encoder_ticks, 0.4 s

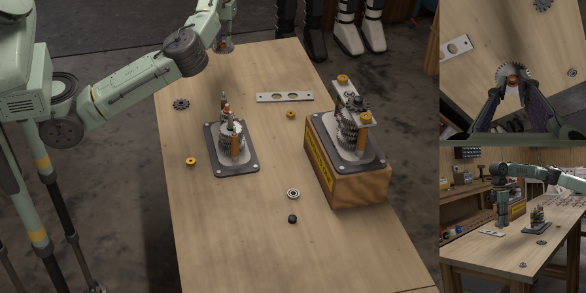R joints 0 110 -88 68 108 -98 12, 718 361 149, 1 1 -100, -85 52 0, 22. Torso joints 606. Base. Camera 459 -1108 1054, 11 73 -68, 98 -19 -4
2044,3299,1043,2822,3276,931,2179,22,606,0,0,2048

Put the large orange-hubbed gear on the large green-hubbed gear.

2218,3347,1106,2971,3332,910,2180,12,606,0,0,2048
